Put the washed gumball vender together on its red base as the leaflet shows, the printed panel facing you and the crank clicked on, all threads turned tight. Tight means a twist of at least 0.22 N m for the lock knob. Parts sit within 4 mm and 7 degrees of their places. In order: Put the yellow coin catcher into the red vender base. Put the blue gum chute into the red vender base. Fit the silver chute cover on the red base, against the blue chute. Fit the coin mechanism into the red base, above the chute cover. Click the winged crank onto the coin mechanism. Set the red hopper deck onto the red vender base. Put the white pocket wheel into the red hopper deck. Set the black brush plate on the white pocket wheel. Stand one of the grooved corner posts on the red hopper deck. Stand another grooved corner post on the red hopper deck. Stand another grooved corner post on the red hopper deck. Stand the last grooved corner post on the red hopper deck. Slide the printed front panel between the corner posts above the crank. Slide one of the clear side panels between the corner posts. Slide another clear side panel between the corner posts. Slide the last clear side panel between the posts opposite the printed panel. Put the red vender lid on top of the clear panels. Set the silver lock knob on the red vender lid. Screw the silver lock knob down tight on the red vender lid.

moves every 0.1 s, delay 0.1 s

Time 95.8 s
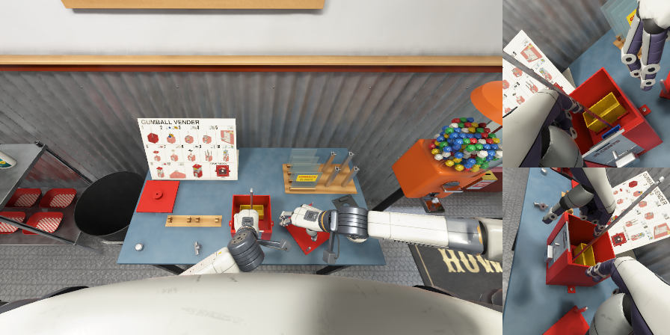C555 R538675306501600500413501550096t515489623i523605625m506605625r490540566l479539559e627586271 L498678308498600505500505400071t515513623i515396624m507456574r490460566l478461559e427635238 E500556

L493502500500499500500t500482502i500512501e493498501
L485504498500497500500i500513501e488497498
L473506496499495501500t500489500i500512500
L464507494499494501500t500490500i500511500
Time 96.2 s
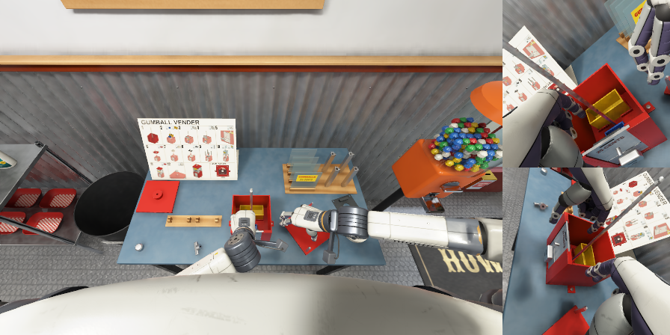C555 R538675306501600500413501550096t515489623i523605625m506605625r490540566l479539559e627586271 L495679307498600505502505400048t515496625i515409625m507456574r490460566l478461559e425635237 E500556

L458509494499493501500t500488500i500511500
L457511494499493500500t500488500i500511500
L459514494499493500500t500491500i500511500
L459517494499493501500t500493500i500505500e474489489
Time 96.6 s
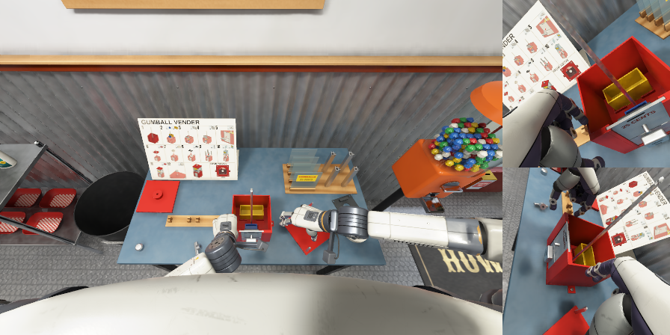C555 R538675306501600500413501550096t515489623i523605625m506605625r490540566l479539559e627586271 L479682305497600504511504401029t515483625i515422626m507456574r490460566l478461559e416632232 E500556

L461520494499492501500t500498500i500504500e477489491
L462522494498492501500t500501500
L463525495498492501500t501496499i501507499m500500499r500499499
L464526495498492501500t500498500i500501500m499500500r500499500
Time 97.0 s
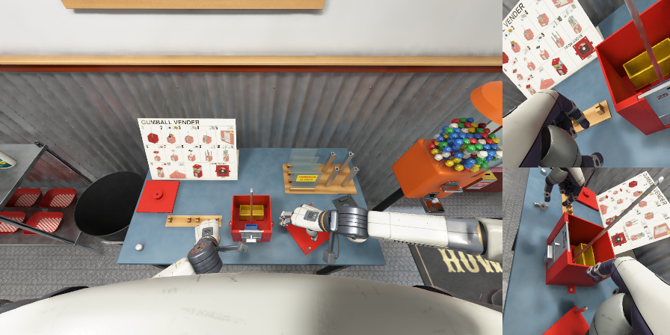C555 R538675306501600500413501550096t515489623i523605625m506605625r490540566l479539559e627586271 L464690302496600501521502402023t515480625i515428626m507457574r490460566l478461559e407628228 E500556

L465526495499492500500
L466526495499493500500m500500501r500500501
L472522495499494501500
L478517497499495501500e494497499
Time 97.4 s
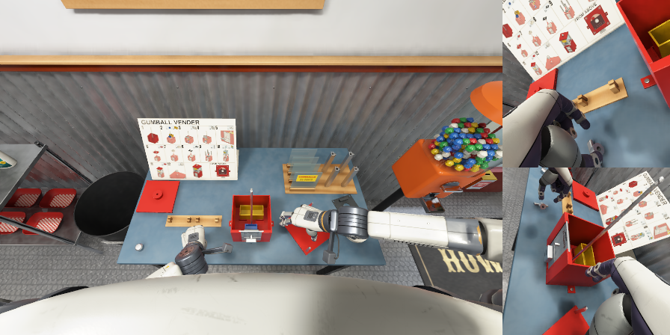C555 R538675306501600500413501550096t515489623i523605625m506605625r490540566l479539559e627586271 L452699301495600499530501404020t515478625i515429626m506457574r490459566l478461559e402625224 E500556

L488509498
hold
hold
hold
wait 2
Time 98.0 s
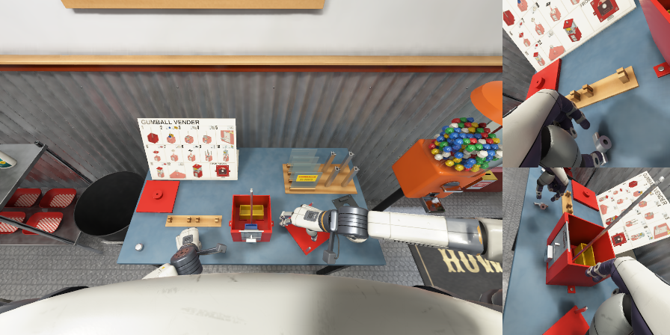C555 R538675306501600500413501550096t515489623i523605625m506605625r490540566l479539559e627586271 L447703300495600498534500406020t515478625i515429626m506457574r490460566l478461559e400624224 E500556

L501500500
hold
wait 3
Ri498500500m499488501
Rt501499500i495500499m498457488
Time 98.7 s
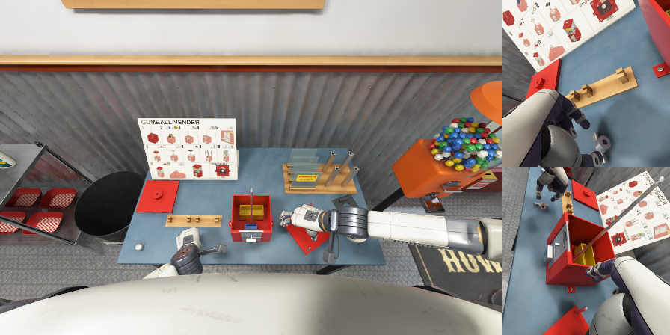C555 R538675306501600500413501550096t515489623i523605625m506605625r490540566l479539559e627586271 L447703300495600498534500406020t515478625i515429626m506457574r490460566l478461559e401624224 E500556

Ri493500499m499443463
Ri494501499m501458455
Rm501482466
Rm501496486
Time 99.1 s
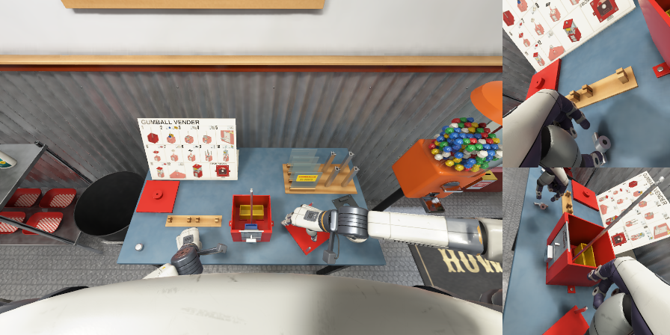C555 R538675306501600500413501550072t515488623i517602625m505548592r490540566l479539559e627586271 L447703300495600498534500406020t515478625i515429626m506457574r490460566l478461559e401624224 E500556

Rm501498493
hold
hold
Rm500500499
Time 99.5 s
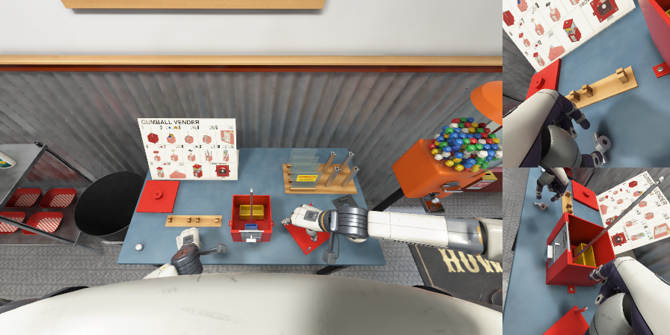C555 R538675306501600500413501550071t516488623i515603625m506544575r490540566l479539559e627586271 L447703300495600498534500406020t515478625i515429626m506457574r490460566l478461559e401624224 E500556

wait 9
L500506500
L499512500501500500500
L499518499
L499520499
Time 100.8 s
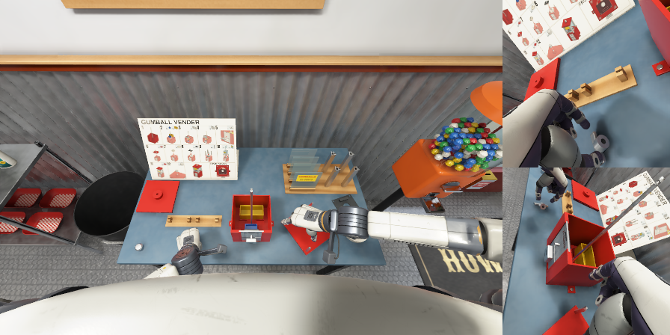C555 R538675306501600500413501550071t516488623i515604624m506544575r490540566l479539559e627586271 L447705300495600498534500406020t515478625i515429626m506457574r490460566l478461559e402624224 E500556

L500518499
L500514500
L500508500
hold
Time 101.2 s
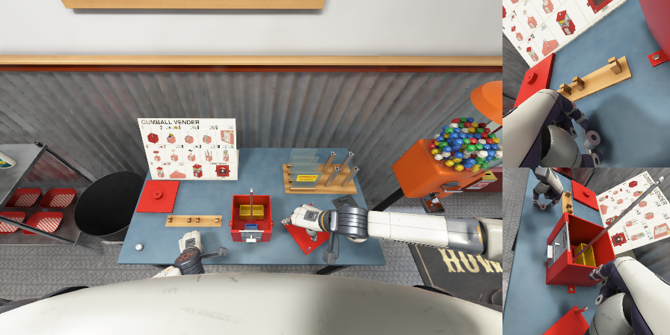C555 R538675306501600500413501550071t516488623i515604624m506544575r490540566l479539559e627586271 L447712299495600499534501406020t515478625i515429626m506457574r490460566l478461559e404626224 E500556

hold
Lt500493500i500506500
hold
Lt500494500i500506500
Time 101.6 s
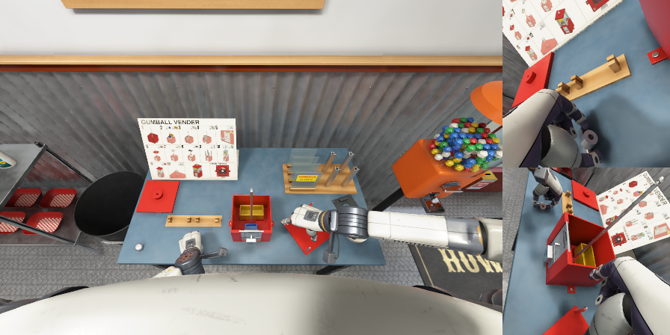C555 R538675306501600500413501550071t516488623i515604624m506544575r490540566l479539559e627586271 L446713299495600499534501406016t515474625i515431626m506457574r490460566l478461559e405626224 E500556

Lt500494500i500506500
Li500506500
hold
Lt500495498i501505498m500500499r500500499
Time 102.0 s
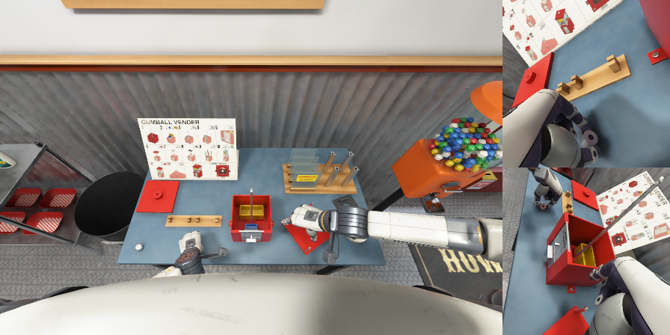C555 R538675306501600500413501550071t516488623i515604624m506544575r490540566l479539559e627586271 L446713299495600499534501406008t515470625i515436626m506457574r490460566l478461559e405626224 E500556

Lt501491497i502509497m500500497r500500497l501499498
R500499501499499500500t500510501i500495501 L500499500t501487496i502512496
R500496506497498501500t500517501i500488501 L500494500m500500497r500500497l501499497
R499493513494496502500t500516501i500488501 L500488500500501500500m500500497r500500497
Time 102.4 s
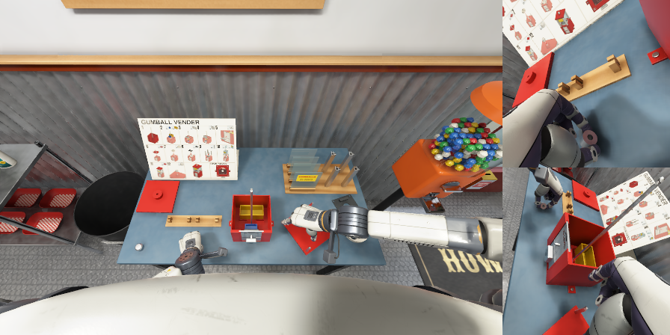C555 R538675306501600500413501550068t516490623i515602625m506544575r490540566l479539559e627586271 L446713299495600499534501406007t515468624i516438625m507456572r490460564l479461558e405626224 E500556

R499490519491495503500t499506500 L502485501501502502500m500500497r500500497l500500498
R498488522489495503500t500504500i500502499e490470541 L503486500502504503500m500500497r500500497l500500498
R500487524489495503500t500502500i500499499e488467541 L506487500502505505500
R500487524489495503500t500502500i500497499e487476533 L506488499503507507500m500500497r500499497l500499498
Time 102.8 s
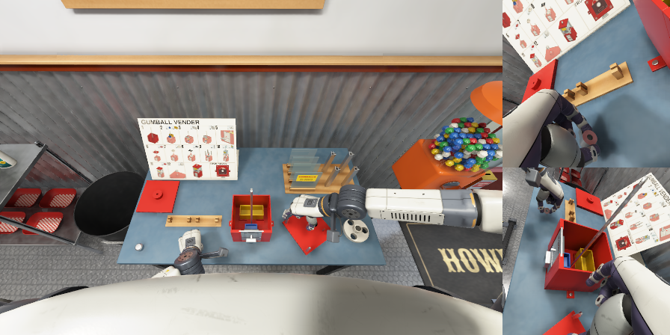C555 R538671313498599488410503544047t515505624i515592626m506544575r490540566l479539559e625578282 L447708299492600501530503405006t515468624i515438625m507456568r490460560l479460555e403625224 E500556

R499487523488494503500i500499500e489491520 L507489500504509508500
R496486521487494503500i500498500 L507491499505510509500m500500497r500499497l500499498
R493483519486493504500 L509490499506512511500e499500503
R488481518484492504500 L511488499507513512500m500499498r499499498l500499498
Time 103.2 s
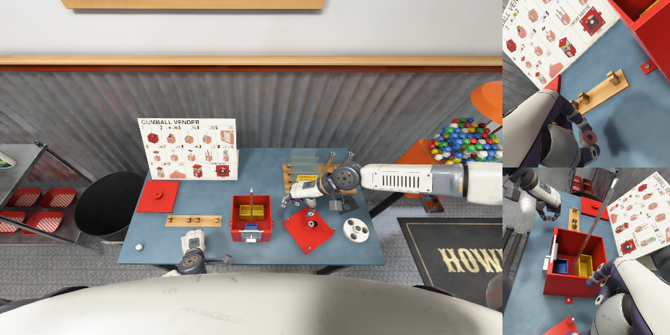C555 R537666321496596472407506536045t515506624i515589625m506544575r490540566l479539559e621573291 L449704300481598508518511402006t515468624i515438625m507456565r490459557l478459552e403625223 E500556

R483480515482491504500 L511487499507515514500
R478480510481491503500 L511487499507515514500
R474480502481491502500 L511487499507515514500
R471480496482491501500e469503526 L511487499507515514500
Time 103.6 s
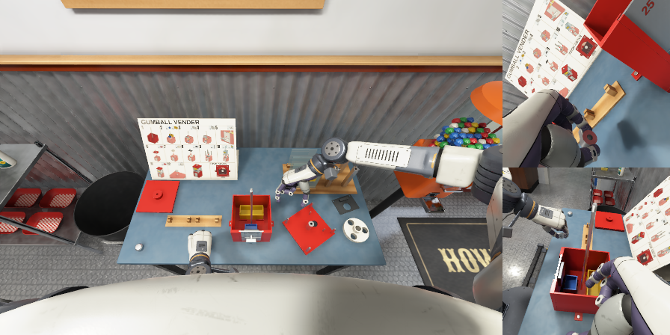C555 R530658325496587450403509523044t515506624i515588625m506544575r490540566l479539559e613576299 L453698300466592521496521402007t515468624i515438625m507455564r490458556l478458551e403625224 E500556

R469481492482490501500e467504525 L512488499507515514500
R470484490482491501500e466505523 L511488499508515514500
R477491489486493501500e475508514 L510488499508515514500
R485498488492496500500 L510488498507515514500
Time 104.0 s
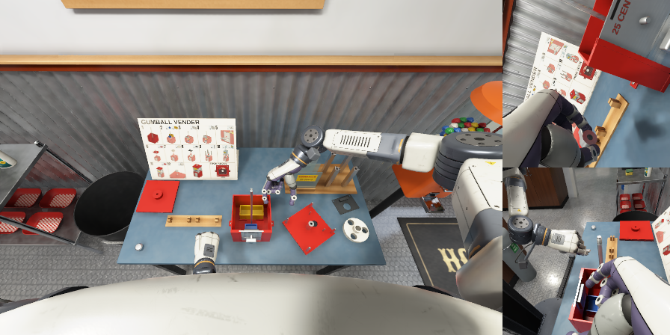C555 R519650321502572431401511508044t515506624i515588625m506544575r490540566l479539559e600578308 L457693300456581538472528408007t515468624i515438625m507455564r490458556l478458551e403625225 E500556

R493506487 L511488498507515514500
R498509487499500500500 L512488498507515514500
R501507491 L512489499508515514500
L512490499507515514500
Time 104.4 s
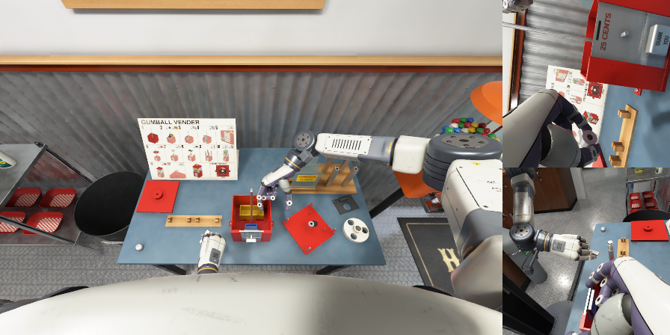C555 R516652316504569428401512505044t515506624i515588625m506544575r490540566l479539559e597580310 L461688300451568554449528418007t515468624i515438625m507455564r490458556l478458551e402625226 E500556

L512490499507515514500
L512490499507515514500
L513491499508515514500
L514491499508515514500
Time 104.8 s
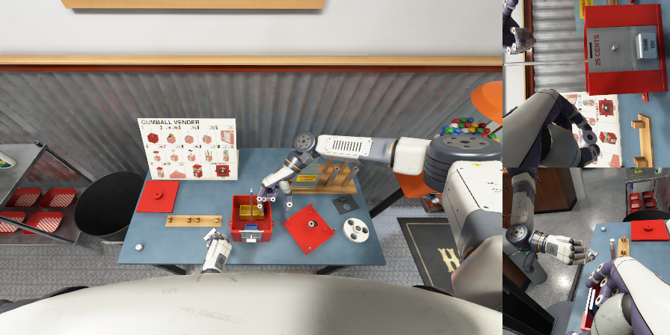C555 R517652316504569428401512506044t515506624i515588625m506544575r490540566l479539559e597581309 L466683300451553569430523433007t515468624i515438625m507455564r490458556l478458551e401625228 E500556

L516490500508515513500
L520488500509516511500e497499512
L528485501511516508500e502502514
L536483501513516505500e508505515
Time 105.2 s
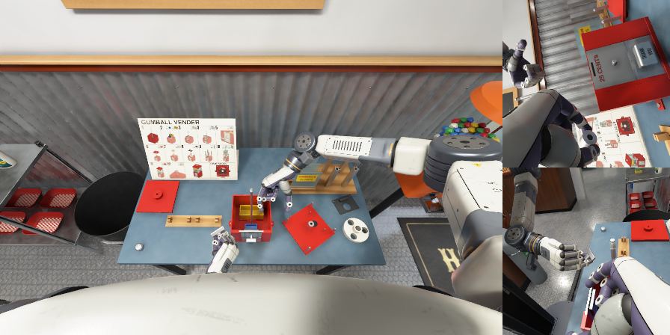C555 R517652316504569428401511506044t515506624i515588625m506544575r490540566l479539559e597581309 L473679301460537584414517451007t515468624i515438625m507455564r490458556l478458551e400625231 E500556

L545483502514516503500
L548485502514516503500
L551487502514516503500
L551488503514516503500
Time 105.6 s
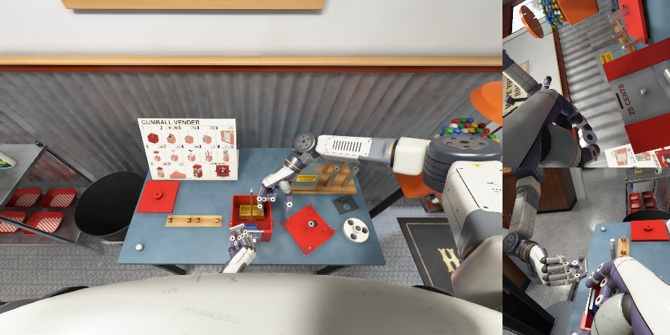C555 R517653316504569428401512506044t515506624i515588625m506544575r490540566l479539559e597581309 L491672302477518596405519474007t515468624i515438625m507455564r490458556l478458551e405627237 E500556

L551488503514517502500
L550488503514516502500t502488497m500500499r500499500
L542490503512514502500
L531492503509510502500
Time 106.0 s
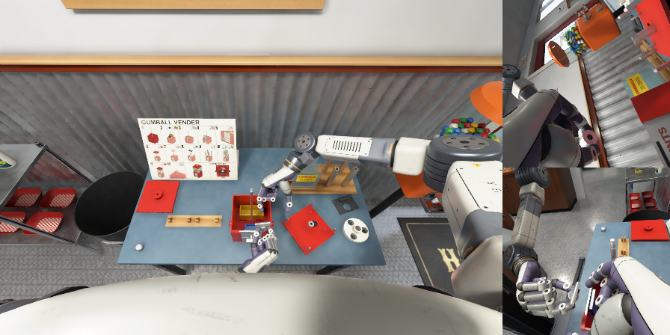C555 R517653316504569428401512506044t515506624i515588625m506544575r490540566l479539559e597581309 L509667303495502600402519495007t515468624i515438625m507455563r490458556l478458551e414631245 E500556

L518496502505506501500
L508498500502503500500
hold
hold
